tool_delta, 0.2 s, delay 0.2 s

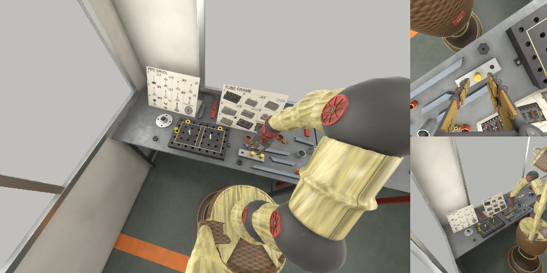R 304 774 342, -1 100 -1, -71 -1 70, 45. Base. Camera 889, 0 87 49, 100 0 0

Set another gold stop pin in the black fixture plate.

R497496516501499500500 B500500500
